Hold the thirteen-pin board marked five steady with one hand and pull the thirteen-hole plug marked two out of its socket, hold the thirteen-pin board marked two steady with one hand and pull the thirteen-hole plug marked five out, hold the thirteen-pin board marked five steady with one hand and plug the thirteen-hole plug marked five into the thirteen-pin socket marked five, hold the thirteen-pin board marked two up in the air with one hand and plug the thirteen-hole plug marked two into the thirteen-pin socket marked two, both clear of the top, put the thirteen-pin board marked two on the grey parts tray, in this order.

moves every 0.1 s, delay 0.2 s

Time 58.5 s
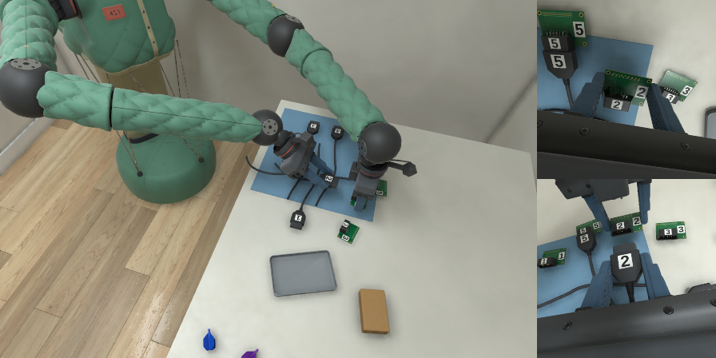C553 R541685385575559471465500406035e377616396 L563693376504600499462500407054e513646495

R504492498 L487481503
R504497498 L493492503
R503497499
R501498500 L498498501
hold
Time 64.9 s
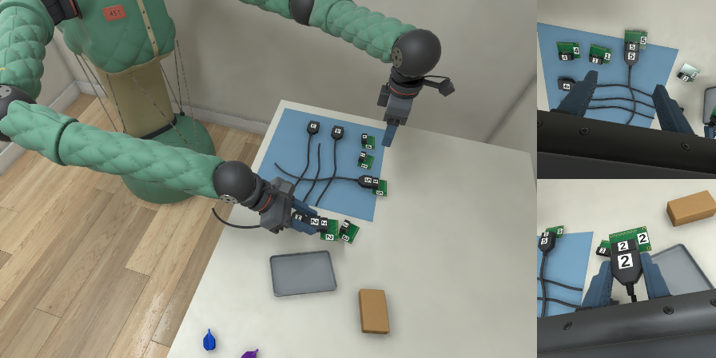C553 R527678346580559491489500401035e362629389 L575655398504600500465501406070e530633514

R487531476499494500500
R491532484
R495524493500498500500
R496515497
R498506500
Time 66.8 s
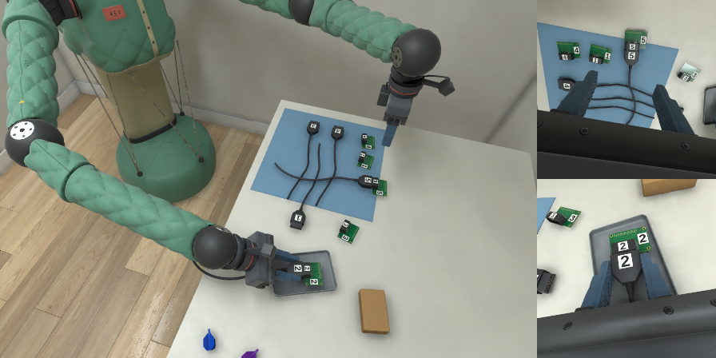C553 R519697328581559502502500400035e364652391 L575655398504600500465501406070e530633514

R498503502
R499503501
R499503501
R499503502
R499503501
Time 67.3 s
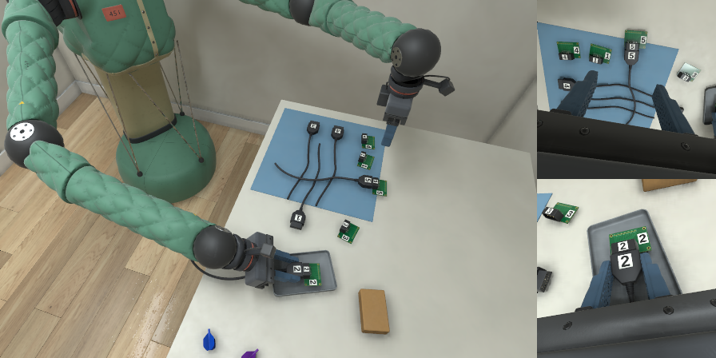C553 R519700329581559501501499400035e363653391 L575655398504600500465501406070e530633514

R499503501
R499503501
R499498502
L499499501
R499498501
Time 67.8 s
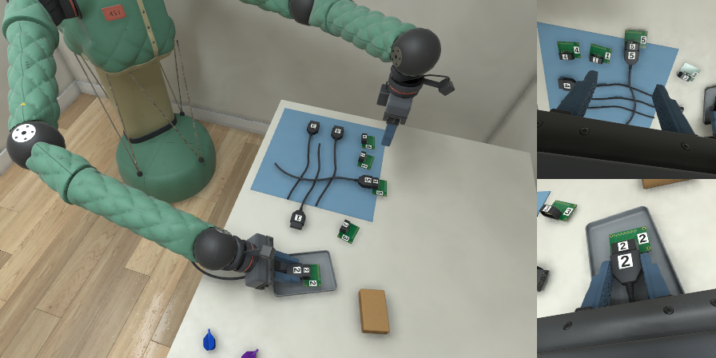C553 R519701329582558501501499400035e363654391 L575655398504600500465501406070e530633514

L498498502
hold
hold
R499498501499500500510
R499497501499500500514
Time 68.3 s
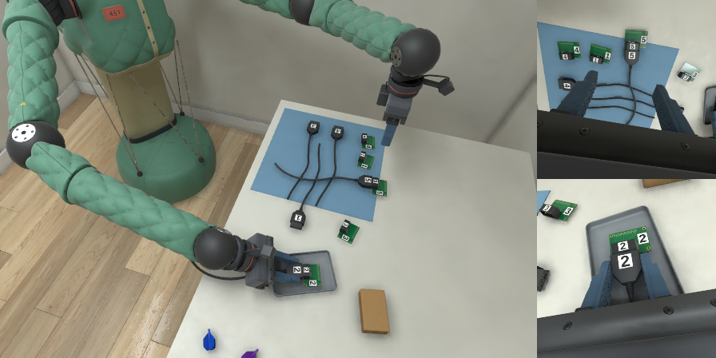C553 R519701329581559501501499400035e363654391 L575655399504600500465501406070e530633515

hold
hold
R499497501
R499496501
R499492501
R499485502
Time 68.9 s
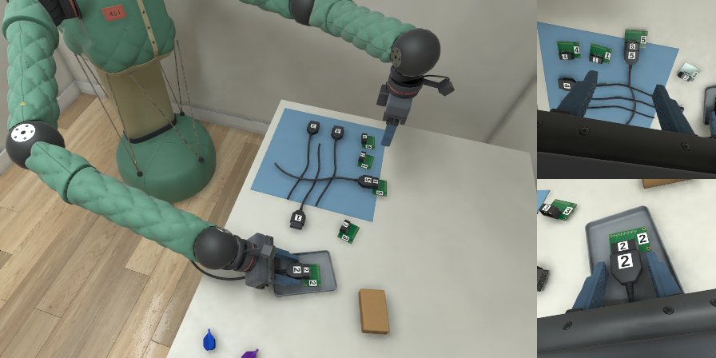C553 R519701329581559500501499400049e363654391 L575655398504600500465501406070e530633515

R498474502
R496464504500500500508
R492457509
R486455514500500500519
R480455519
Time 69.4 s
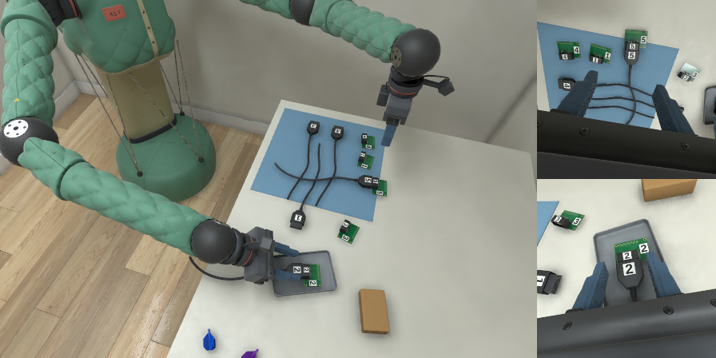C553 R519692330581559500501499400049e361649389 L575655398504600500465501406070e530633515

R476460523500500500508
R477466523
R479470521500500500504
R486479515
R491486510 L500499501
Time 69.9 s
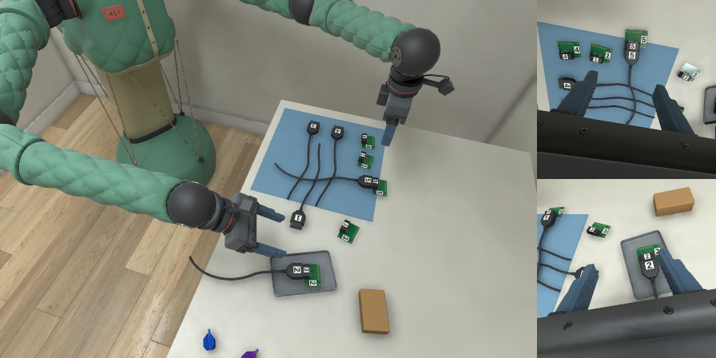C553 R509672339581558500501498400077e345635385 L575655399504600500465501406070e530633515

R496493506
hold
hold
hold
hold
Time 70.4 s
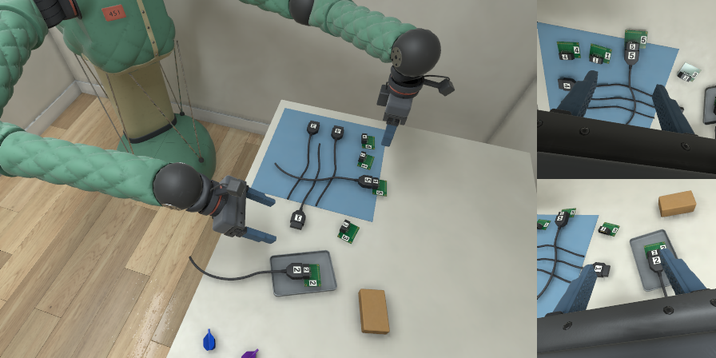C553 R505666343581558500501499400081e339631384 L575655398504600500465501407070e530633514

R499498501
L499499502
hold
hold
L499498501
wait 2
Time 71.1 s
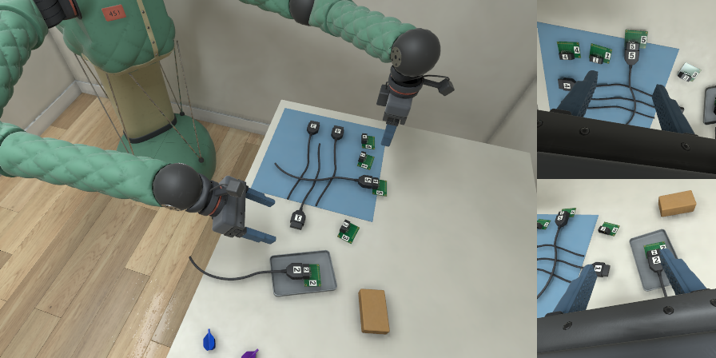C553 R504666343581559500501499400081e339631384 L575655398504600500465501406070e530633515

hold
hold
hold
hold
hold
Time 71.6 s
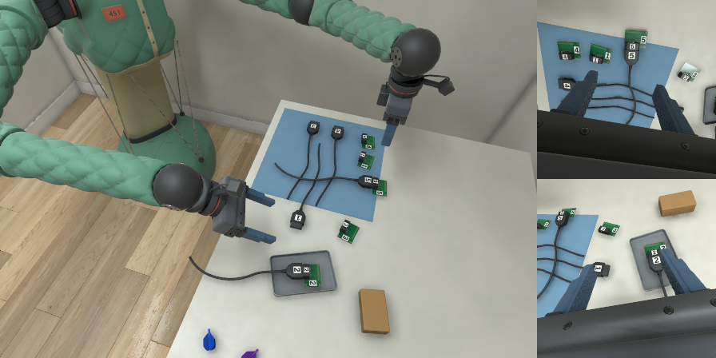C553 R504666343581558500501499400081e339631384 L575655398504600500465501406070e530633514

done
